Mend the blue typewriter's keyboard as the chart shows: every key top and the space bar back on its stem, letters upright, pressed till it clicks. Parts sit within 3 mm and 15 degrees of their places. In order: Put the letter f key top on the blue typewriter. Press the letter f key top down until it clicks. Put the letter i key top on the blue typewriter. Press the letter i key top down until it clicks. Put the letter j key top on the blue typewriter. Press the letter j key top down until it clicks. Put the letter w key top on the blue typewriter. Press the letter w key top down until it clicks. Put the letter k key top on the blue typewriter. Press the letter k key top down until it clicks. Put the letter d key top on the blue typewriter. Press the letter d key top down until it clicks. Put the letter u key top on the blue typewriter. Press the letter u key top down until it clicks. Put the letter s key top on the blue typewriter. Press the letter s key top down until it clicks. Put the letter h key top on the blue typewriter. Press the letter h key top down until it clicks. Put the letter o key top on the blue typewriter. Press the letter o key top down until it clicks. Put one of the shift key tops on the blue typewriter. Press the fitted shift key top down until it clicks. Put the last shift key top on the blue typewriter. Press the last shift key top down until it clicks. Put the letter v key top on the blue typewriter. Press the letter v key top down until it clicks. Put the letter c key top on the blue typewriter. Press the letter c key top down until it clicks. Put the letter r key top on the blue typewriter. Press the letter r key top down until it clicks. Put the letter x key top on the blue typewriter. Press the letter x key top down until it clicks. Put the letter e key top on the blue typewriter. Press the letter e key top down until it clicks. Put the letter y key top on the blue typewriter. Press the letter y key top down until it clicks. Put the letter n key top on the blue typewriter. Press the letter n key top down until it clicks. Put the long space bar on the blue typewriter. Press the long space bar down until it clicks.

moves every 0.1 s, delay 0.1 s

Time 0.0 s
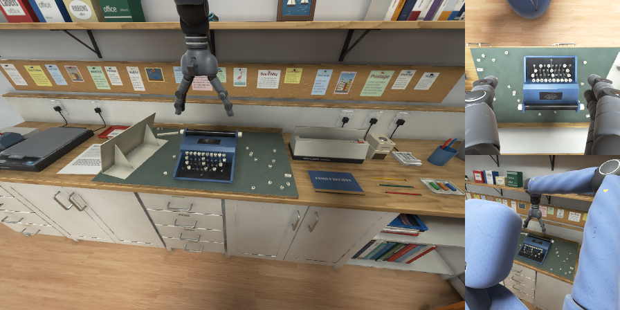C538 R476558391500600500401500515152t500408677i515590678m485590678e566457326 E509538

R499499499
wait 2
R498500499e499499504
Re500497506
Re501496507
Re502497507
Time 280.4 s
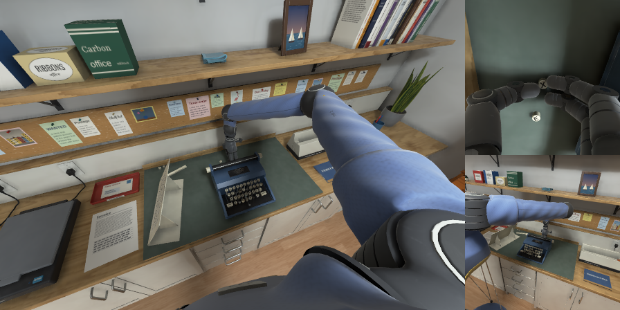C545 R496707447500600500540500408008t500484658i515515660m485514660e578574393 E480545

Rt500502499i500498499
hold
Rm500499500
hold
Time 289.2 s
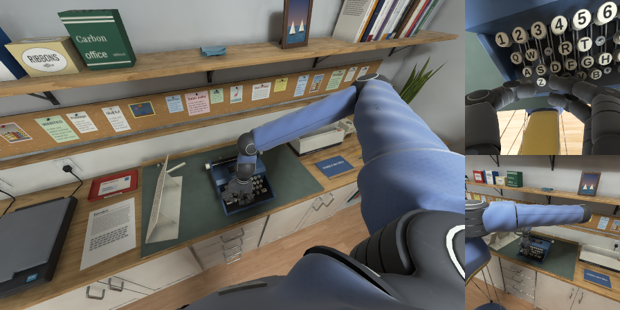C545 R504689358487599500599513510018t500479659i515518658m485520659e611562385 E480545

R497490499499500498500i500505507
R497486498500500492500e473484513
R497482504500504489500i500501500
R497479516500511491500i500498497
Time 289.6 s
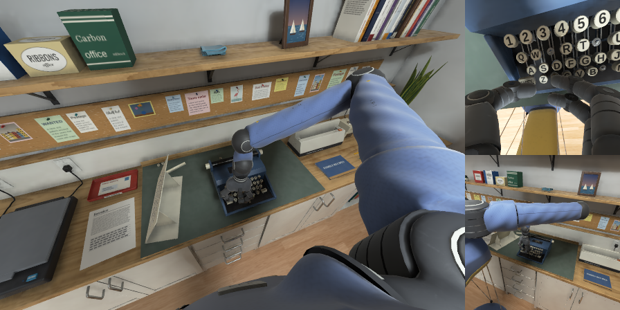C545 R504684358495600500600505508020t500479659i515523665m485520659e601556388 E480545

R499478528500518494500i500497496
R503479536500522497500
R506480540500522499500
R509482541500520500500i500500499
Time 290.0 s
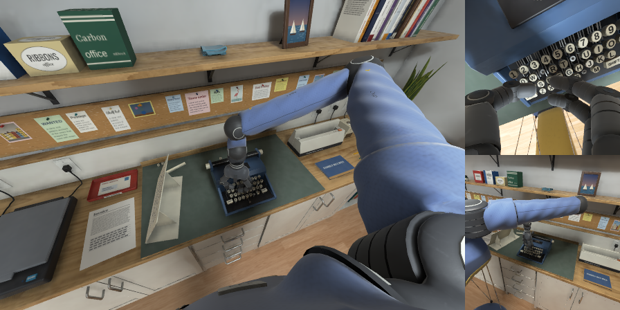C545 R505676373500600500598500479019t500479659i515520661m485520659e603549388 E480545

R512482541500517500500e520487491
R515483539501514500500e520487491
R518483538501511500500e521490490
R521484537501508500500
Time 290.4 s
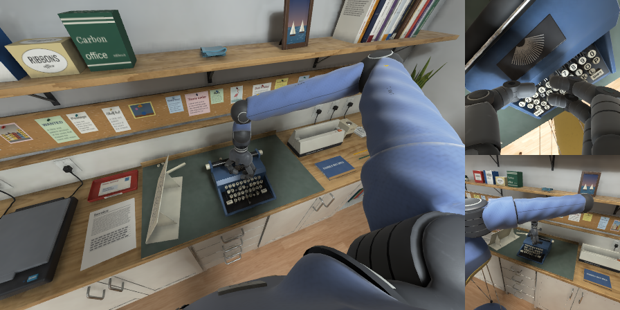C545 R511671390500600500591500459019t500479659i515520660m485520659e611546384 E480545

R523486536501506499500
R524485535
R526488535
R528492535500499500500
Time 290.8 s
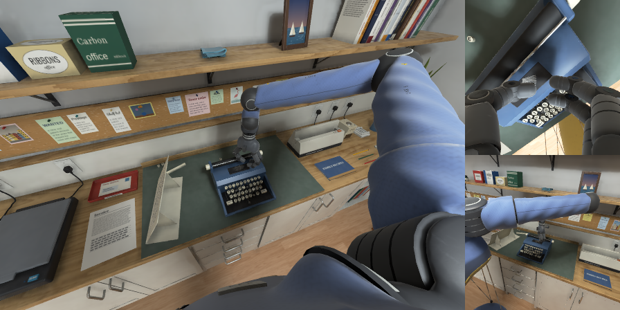C545 R520666404500600500589500454019t500479659i515520660m485520659e617544381 E480545

R529496534500496500500e516498490
R529498533501493500500e514498491
R530498534501491500500e512500492
R530497534501489500500e510499494
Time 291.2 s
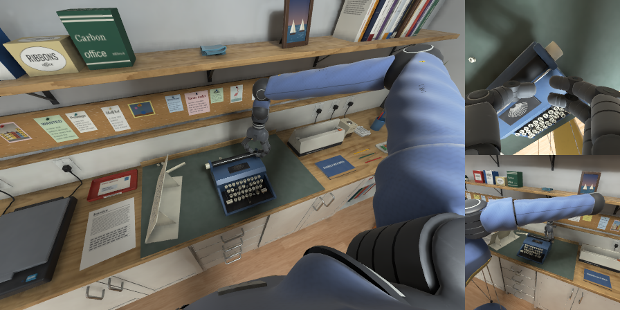C545 R534663421500600499593500462019t500479659i515520660m485520659e625541376 E480545

R529499534501484499500
R526499536501479500500
R516504535501476500500
R500507532501475500500
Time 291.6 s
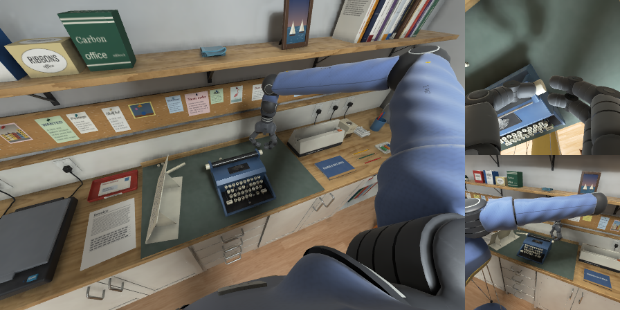C545 R544665436500600499599500489019t500479659i515520660m485520659e626541376 E480545

R483509524501479499500
R471510514501487499500
R465509505501494500500e470504516
R464509501501499500500e471505514
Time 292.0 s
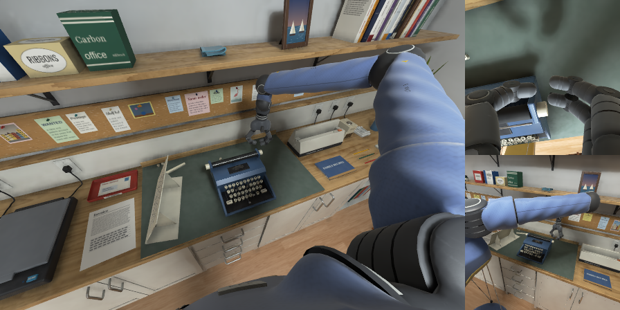C545 R537669443500600499599500510019t500479659i515520660m485520659e617542381 E480545

R464508499501503500500e472507514
R465509498501506500500e473510513
R464509498501508500500
R463513496500510500500
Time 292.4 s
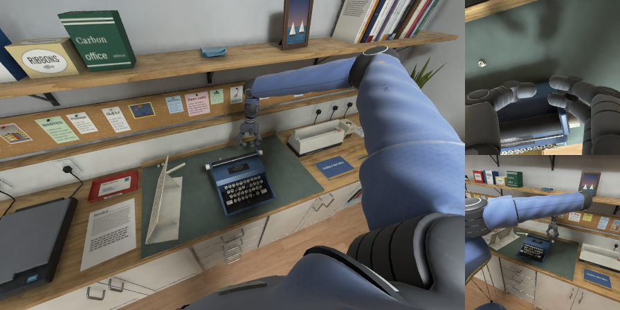C545 R520674443501600500600499504019t500479659i515520660m485520659e602545388 E480545

R461509497500513500500
R462511497500515500500
R462511497501517500500
R461513496501520500500
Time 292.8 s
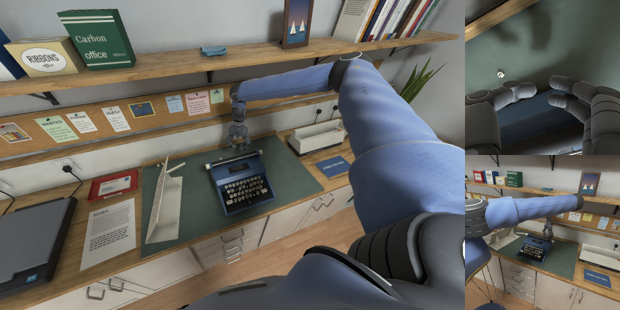C545 R505679442501600500598499482019t500479659i515520660m485520659e590550392 E480545

R459512497501524501500
R459514497500528500500
R461513498500530500500
R464513497501532500500e468519505
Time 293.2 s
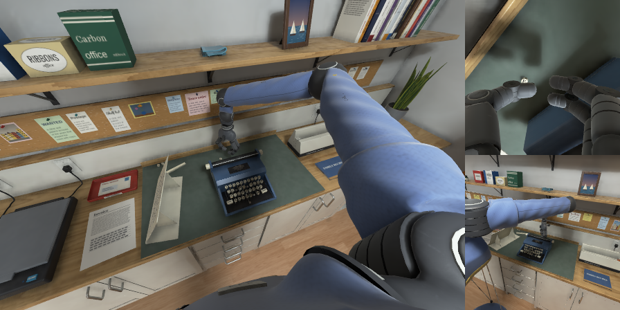C545 R488685442501600499584499446019t500479659i515520660m485520659e576559395 E480545

R472511498501529500500
R480509499501521500500
R490508499500512500500
R495503499500505501500
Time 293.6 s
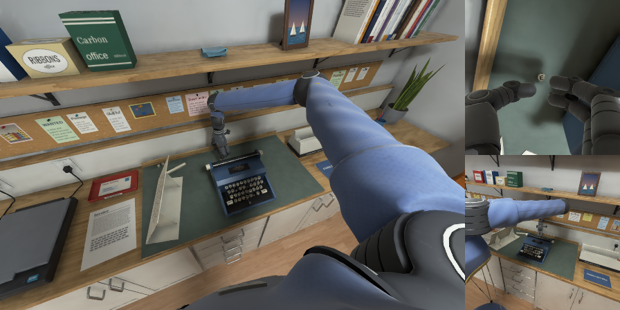C545 R480691442501600500564499423019t500479659i515520660m485520659e569564396 E480545

hold
R500498498501500500500
hold
hold
